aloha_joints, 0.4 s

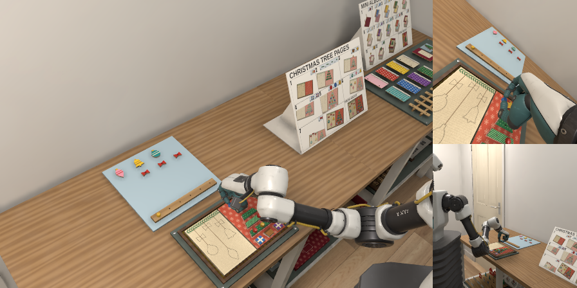R joints 2 22 112 -4 -88 48, 424 -391 65, -1 2 -100, 72 -70 -2, 2, tips 18 34 107, 18 57 108, 7 45 63, -10 43 56, -22 41 51. Torso joints 365. Base. Camera 502 309 1008, -1 -71 -71, -99 -7 9
[0.043, 0.387, 1.960, -0.071, -1.536, 0.840, 0.02, 0.018, 0.034, 0.107, 0.018, 0.057, 0.108, 0.007, 0.045, 0.063, -0.010, 0.043, 0.056, -0.022, 0.041, 0.051, 0.365, 0.000, 0.000, 0.000]

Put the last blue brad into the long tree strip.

[-0.196, 0.432, 2.148, -0.070, -1.530, 0.952, 0.00, 0.018, 0.040, 0.103, 0.019, 0.051, 0.104, 0.007, 0.045, 0.063, -0.010, 0.043, 0.056, -0.022, 0.042, 0.051, 0.365, 0.000, 0.000, 0.000]
